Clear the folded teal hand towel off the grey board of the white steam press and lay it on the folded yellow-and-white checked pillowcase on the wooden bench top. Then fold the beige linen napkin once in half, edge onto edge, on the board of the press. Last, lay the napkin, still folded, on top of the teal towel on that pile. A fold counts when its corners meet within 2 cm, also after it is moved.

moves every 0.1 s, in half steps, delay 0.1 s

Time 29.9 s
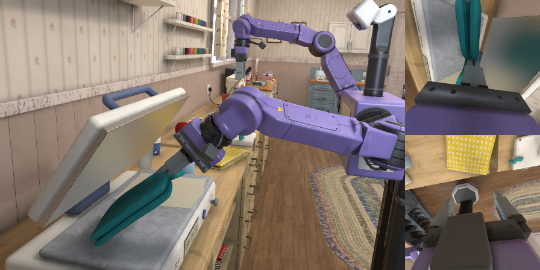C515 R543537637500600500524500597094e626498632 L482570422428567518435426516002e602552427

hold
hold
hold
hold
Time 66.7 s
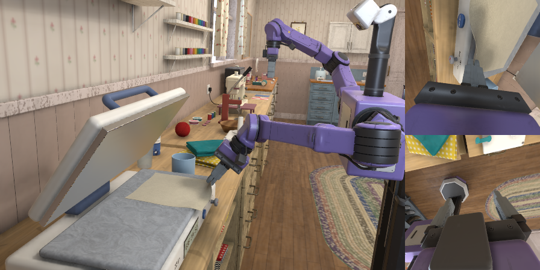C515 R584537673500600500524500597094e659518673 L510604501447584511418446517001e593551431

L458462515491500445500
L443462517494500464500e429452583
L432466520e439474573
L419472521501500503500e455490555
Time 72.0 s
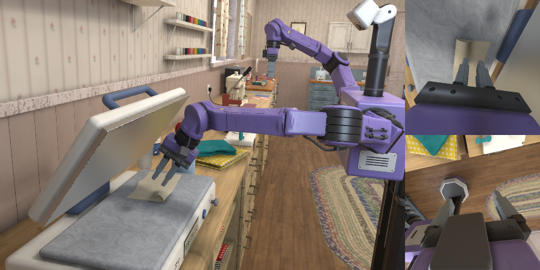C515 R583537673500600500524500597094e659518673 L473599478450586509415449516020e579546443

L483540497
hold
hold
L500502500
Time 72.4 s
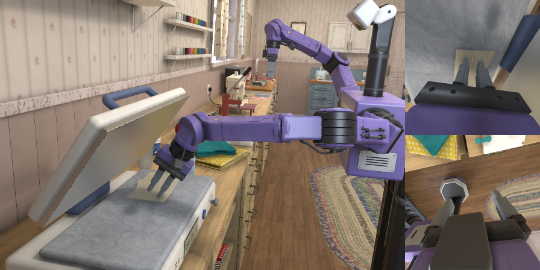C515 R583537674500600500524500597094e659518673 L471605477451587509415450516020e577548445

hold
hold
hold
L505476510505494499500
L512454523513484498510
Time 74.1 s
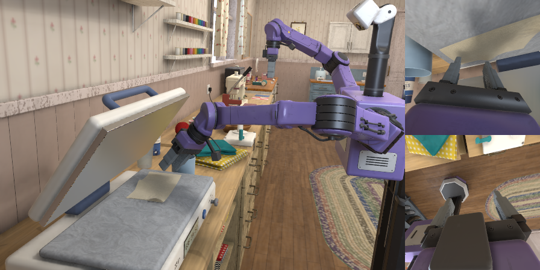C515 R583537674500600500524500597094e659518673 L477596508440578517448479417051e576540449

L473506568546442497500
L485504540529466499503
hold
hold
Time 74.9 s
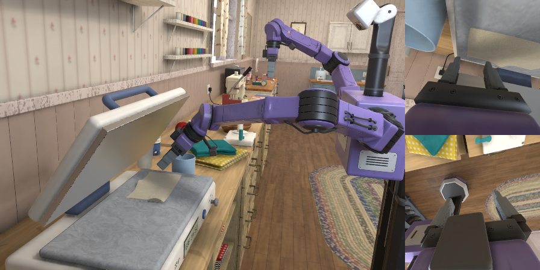C515 R583537674500600500524500597094e659518673 L472597520435575517481506402054e570539457

hold
hold
L502516501499500497500
L503532502497500493500
L502546504497500489500
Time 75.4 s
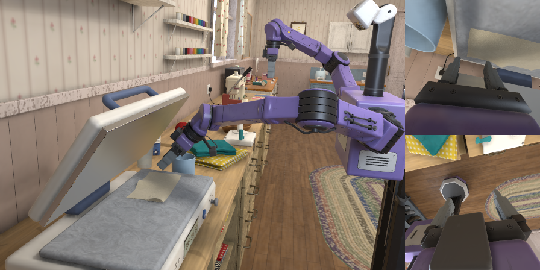C515 R583537674500600500524500597094e659518673 L473598520436575517481506402054e570539457

L506550501497504486500
L525538494497520486500
L544522482495538485503
L564510471492554481500e532526440
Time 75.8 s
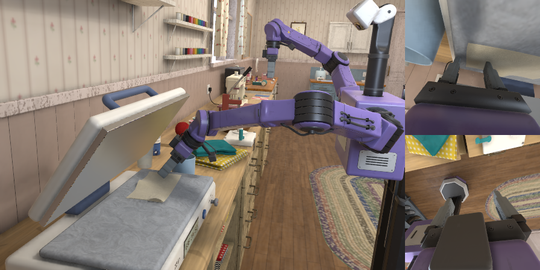C515 R583537674500600500524500597094e659518673 L475605520443580519475505403056e570541457

L574508465489564479503e535530437
L577510462484570476500
L579510461480576474506
L579510461474580473500
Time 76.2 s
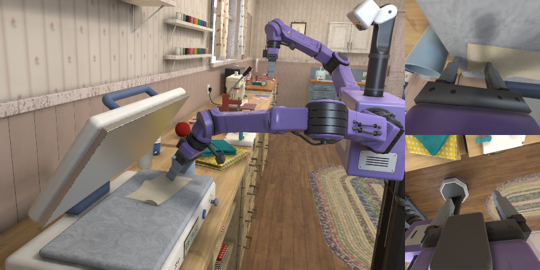C515 R584537673500600500524500597094e659518673 L485605515457586529449503414065e574544450

L580510460470584473506
L577510458466586475500
L575510457464588478500e501502498
L569510455461586488500e503504495
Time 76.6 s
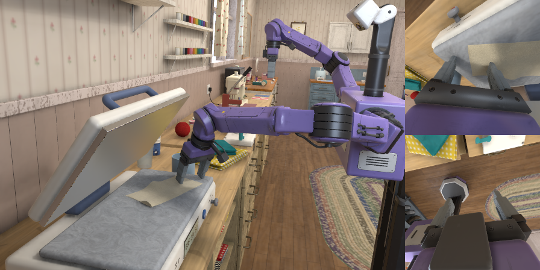C515 R584537674500600500524500597094e659518673 L496606509480594528418500443071e576545447

L562512456462582498503
L552514457462576512500
L543516460465568523493
L535516465470558538500
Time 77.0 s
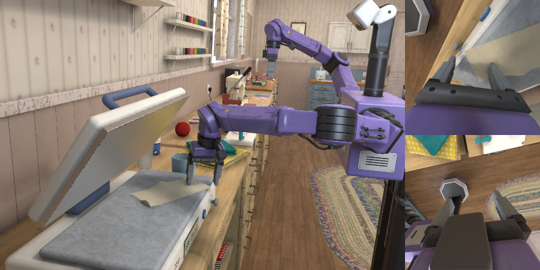C515 R584537674500600500524500597094e659518673 L505607503489598514402492482074e577546446

L526516472477550547487
L521516477484540553500
L518514483492532556492
L513510487499524556500
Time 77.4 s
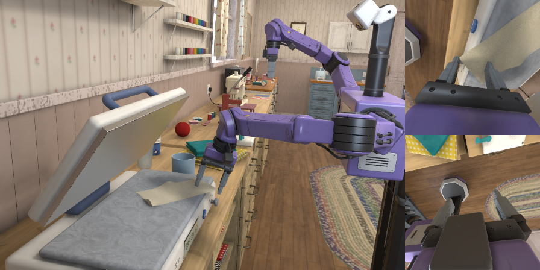C515 R584537674500600500524500597094e659518673 L509609498465593508407465512052e588550435

L510508492504518551490
L505500496506512548500
L500498500507508542490
L496490502506506532490
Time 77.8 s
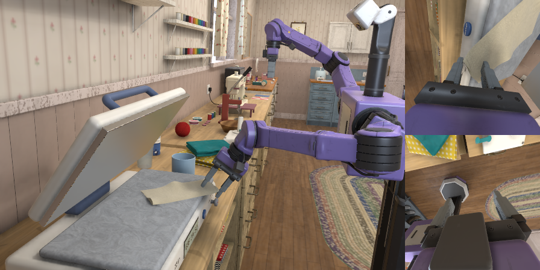C515 R584537674500600500524500597094e659518673 L510610497443581513421441518033e598557429

L493486503505504522490
L493476503503502514490
L495474501502500508490
L497476501501500503490
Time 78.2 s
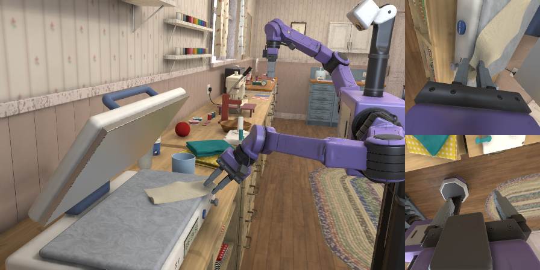C515 R583537673500600500524500597094e659518673 L510608498436575516427434518014e601559427

L498484499500500500493
L500492500500500500493
hold
hold
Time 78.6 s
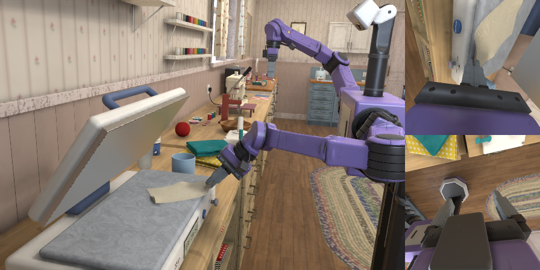C515 R583537674500600500524500597094e659518673 L509605498435574516428433518003e601558427

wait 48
L494460499511496490500
L488418497523492481500
L482378499536492475495
L482360503543492475500
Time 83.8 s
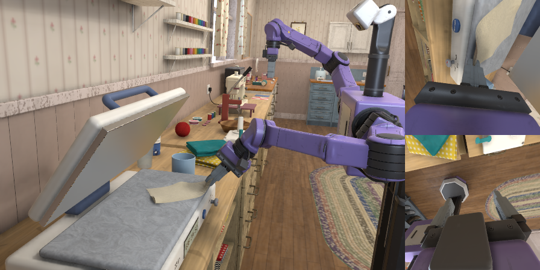C515 R583537674500600500524500597094e659518673 L509602497437576517425435514003e601558427

L484354507548496478500
L487352513552498480500
L495354523551504484500
L504356535549510488500
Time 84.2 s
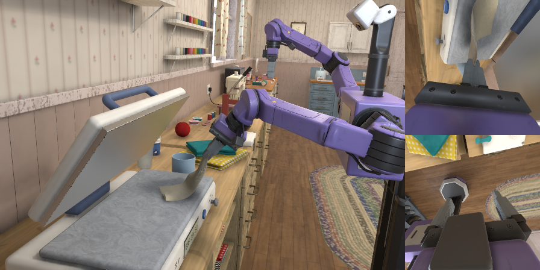C515 R583537674500600500524500597094e659518673 L506578498447577536417445495002e599553428

L517362550544518494500
L525374559535522496500
L524408549523520500500
hold
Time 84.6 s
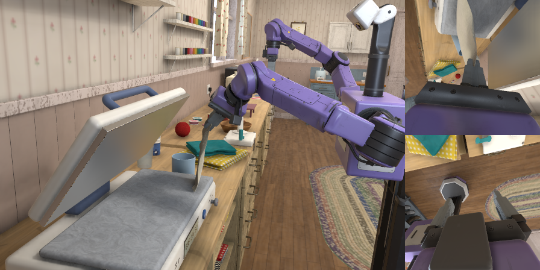C515 R583537673500600500524500597094e659518673 L507559504453569554414449490002e598550429

L508478514
hold
hold
hold
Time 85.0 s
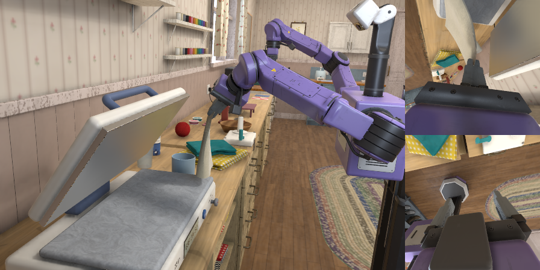C515 R583537674500600500524500597094e659518673 L509553508456566561414450492002e597548430

hold
L500500500
hold
hold
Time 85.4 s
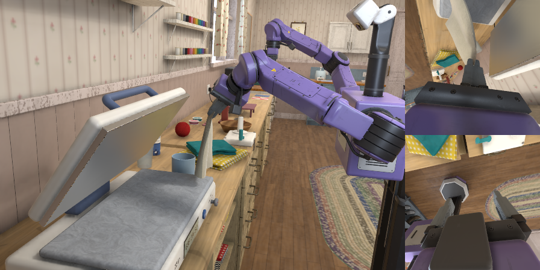C515 R583537674500600500524500597094e659518673 L509553508456566561414450492002e597548430

hold
hold
hold
hold
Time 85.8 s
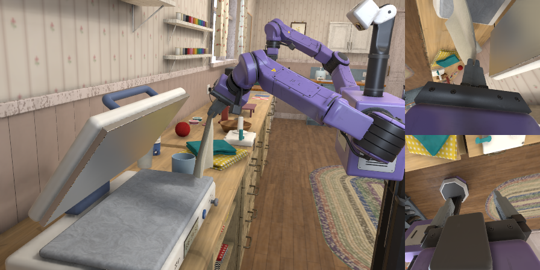C515 R583537674500600500524500597094e659518673 L509553508456566561414450492002e597548430

hold
hold
hold
hold
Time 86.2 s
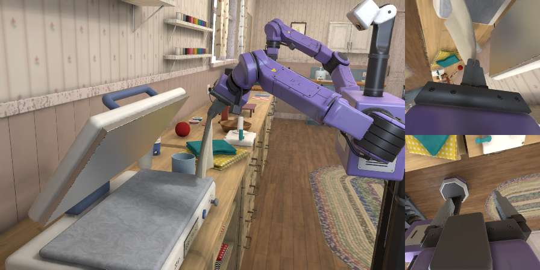C515 R583537674500600500524500597094e659518673 L509553508456566561414450492002e597548430

hold
hold
hold
hold
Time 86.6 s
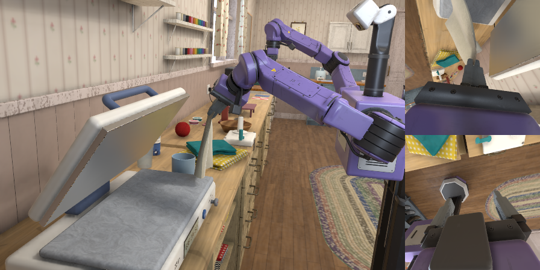C515 R583537674500600500524500597094e659518673 L509553508456566561414450492002e597548430

hold
hold
hold
hold
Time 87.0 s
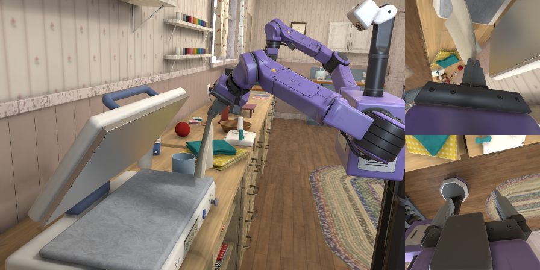C515 R583537674500600500524500597094e659518673 L509553508456566561414450492002e597548430

hold
L503492549501500505500e481492512
L507484597500500512500
L509478643500502516500
L510474662499502521500
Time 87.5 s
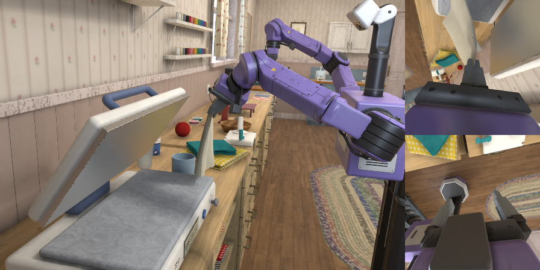C515 R583537673500600500524500597094e659518673 L510552513455565561415448492002e595547431

L511474668499504521500
L511474668499504521500e437442570
L508480666499504521500
L501486664500502519500
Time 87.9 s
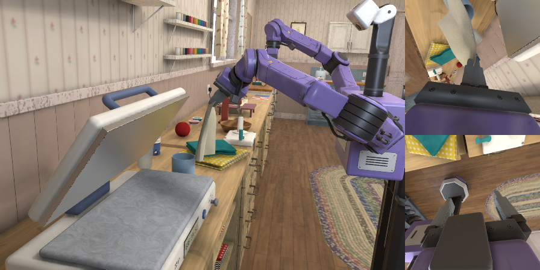C515 R583537674500600500524500597094e659518673 L511548537449561560420440494002e587539439

L491496665501502517500
L483506665501502517500
L472516663500504516500e439462624
L466522661501504514500e440476634
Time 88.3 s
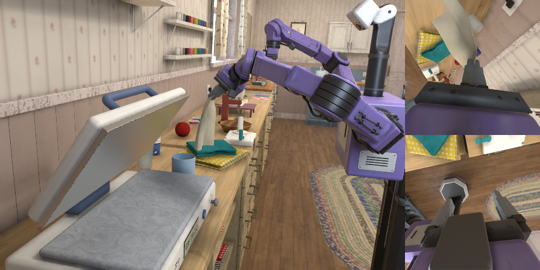C515 R583537674500600500524500597094e659518673 L510547562445557561426433495002e577530454

L460528660501502514500e443488641
L459530662502502513500e452496646
L459530662501502514500e459504653
L459530662501502514500e469516656
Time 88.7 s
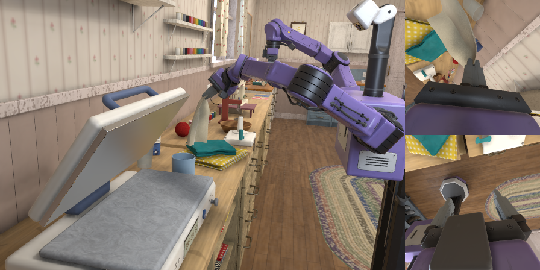C515 R583537674500600500524500597094e659518673 L503551589442553562431428497002e567526480

L457530661501502514500
L458532659501502514500
L458532652501502514500
L459532646501502514500
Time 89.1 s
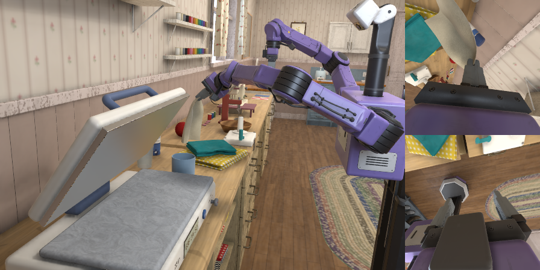C515 R583537674500600500524500597094e659518673 L498556610440550562435424498002e564529499

L460534632501502517500
L463536620501500517500
L472542600501500517500
L484548581
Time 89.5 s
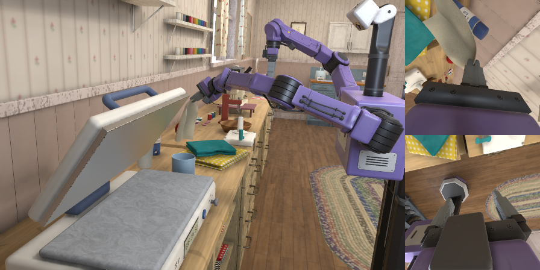C515 R583537674500600500524500597094e659518673 L491562634437545563441419499002e568541528

L505552561501498510500
L524552545e522534541
L550550530501498503500e502502504
L569548521499500497500e493482484
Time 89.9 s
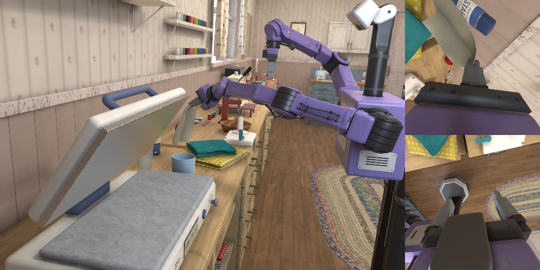C515 R583537674500600500524500597094e659518673 L491569643435542563445416499002e573547537

L585548514500500493500e490468473
L594548510501500491500e491466476
L597552509499500490500e495474478
L595556508499500490500
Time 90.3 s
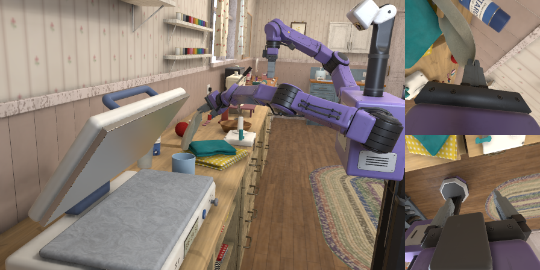C515 R583537674500600500524500597094e659518673 L505577646436543563443418498002e571543534

L590560510499500490500
L587566510501500491500
L584572511501500491500
L583576510502500489500
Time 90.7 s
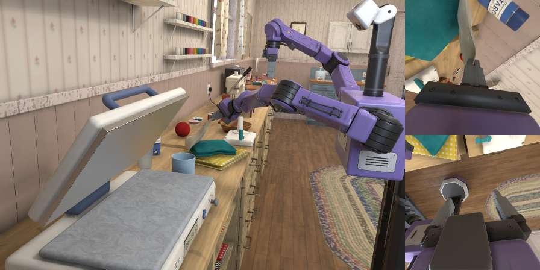C515 R583537674500600500524500597094e659518673 L516585648438546563440420499002e571541533

L578580510500500488500e501524510
L573582507500500488500e498532511
L566584507499500490500
L560582506499500490500
